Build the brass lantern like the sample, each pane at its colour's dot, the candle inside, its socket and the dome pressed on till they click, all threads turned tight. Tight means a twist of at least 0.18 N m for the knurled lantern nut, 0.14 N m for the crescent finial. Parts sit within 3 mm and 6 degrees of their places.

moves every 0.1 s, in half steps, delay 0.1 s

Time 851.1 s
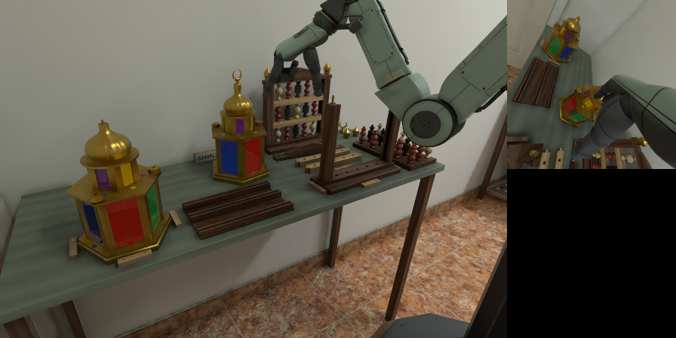C525 R526543453499598518400500496083t520487647i520625648m508553590r487549580e596548407

R500540500e500542500
R500540500e498540500
R500534500e497538505
R500522500e495530507
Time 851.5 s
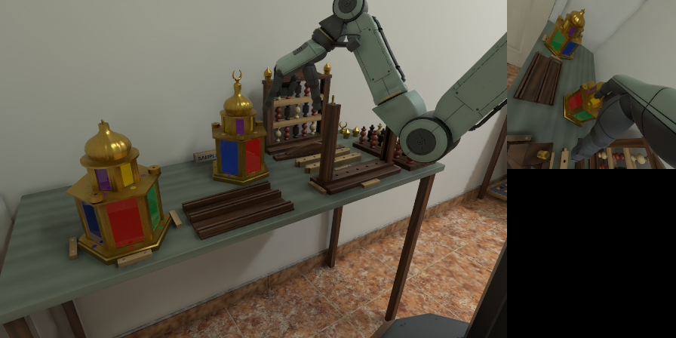C525 R526553453499598517400500496083t520487647i520625648m508553590r487549580e596558407

hold
hold
hold
hold
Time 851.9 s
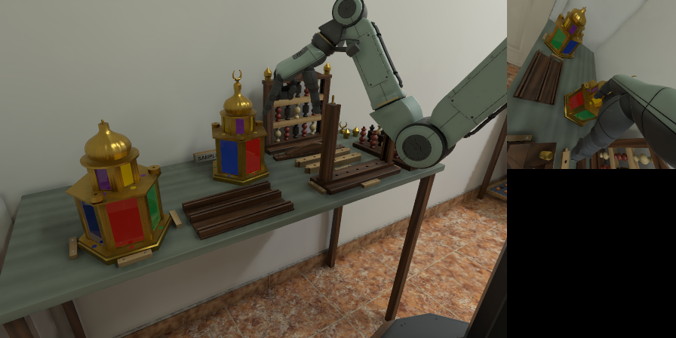C525 R526554453499598518400500496083t520487647i520625648m508553590r487549580e595561408

R500502500
R502502500t500506501i500499500
R517506505t500510501i500496501
R539510513t499512501i499493501
R562516525502502500500t499511500i499491501
